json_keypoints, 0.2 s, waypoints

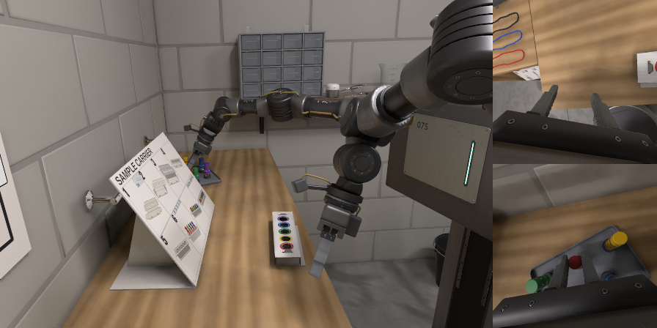R 651 -739 60, 54 -9 -84, -16 -99 0, 24. L 499 105 102, 39 12 -91, -53 -78 -33, 63. Camera 767 584 483, -25 -92 -31, -96 27 -3
{"right": {"points": [587.2, -728.1, 160.7, 655.0, -717.3, 59.8, 647.9, -760.5, 60.0]}, "left": {"points": [451.9, 91.6, 211.2, 477.1, 73.3, 88.2, 521.3, 137.7, 115.5]}}

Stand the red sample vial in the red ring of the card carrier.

{"right": {"points": [587.0, -728.0, 160.7, 654.1, -721.4, 59.9, 648.4, -756.4, 60.0]}, "left": {"points": [451.9, 91.6, 211.2, 477.1, 73.3, 88.1, 521.3, 137.7, 115.4]}}
